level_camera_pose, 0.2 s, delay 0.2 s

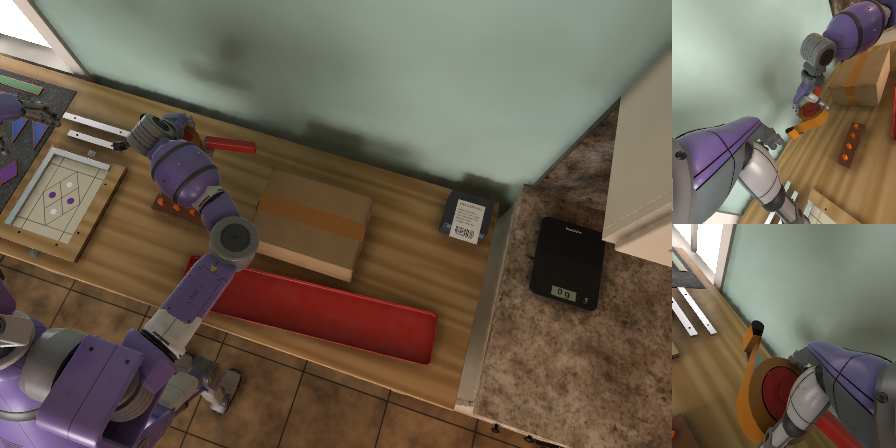R -394 1008 580, 2 100 -5, -3 5 100, 96, tips 15 -15 122, 22 108 123, 5 103 126, -12 98 123. L -661 850 511, 0 100 0, -77 0 -64, 96, tips 15 12 123, 21 -106 124, 4 -106 125, -12 -107 122. Base. Camera 1219, 1 94 34, 100 -1 0
R402752395502600495497505600096t500500500i500500500m500500500r500500500 L335712378500600500423500436096t500500500i500500500m500500500r500500500 B500500500

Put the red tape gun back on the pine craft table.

R402752395502600495497505600090t498538502i498464505m501476500r501496500 Lt500500501 B500513500
